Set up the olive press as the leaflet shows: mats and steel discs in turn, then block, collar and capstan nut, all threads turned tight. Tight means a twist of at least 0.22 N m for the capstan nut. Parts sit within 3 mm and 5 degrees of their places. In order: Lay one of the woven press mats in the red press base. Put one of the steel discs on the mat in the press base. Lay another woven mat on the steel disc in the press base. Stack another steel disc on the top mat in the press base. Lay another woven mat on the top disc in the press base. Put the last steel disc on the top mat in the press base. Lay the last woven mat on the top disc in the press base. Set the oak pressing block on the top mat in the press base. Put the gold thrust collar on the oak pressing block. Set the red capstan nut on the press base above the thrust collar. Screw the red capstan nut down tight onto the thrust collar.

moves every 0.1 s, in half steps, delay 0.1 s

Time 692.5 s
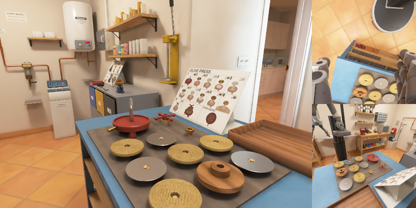C514 R465503273500600500427500568152t500408676i530590678m500590678r470590678e376391271

hold
B504500501
B513500504
B525500508
B537500511
B547501514
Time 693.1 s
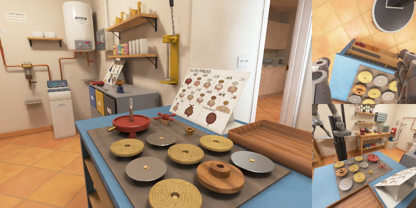C514 R470503280500600500426500567152t500408676i530590678m500590678r470590678e380391276

B555501517
B560501517
B562501517
B561501518
B558501517
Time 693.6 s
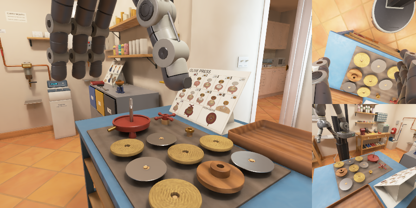C514 R493503317500600500421500561152t500408676i530590678m500590678r470590678e404391307

B552501515
B543501513
B532500509
B521500505
hold
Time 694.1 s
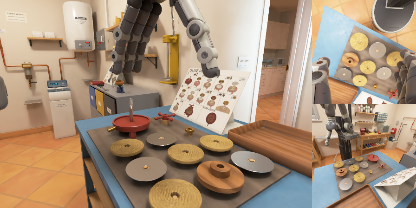C514 R506503340500600500418500558152t500408676i530590678m500590678r470590678e417391326

hold
hold
hold
hold
hold
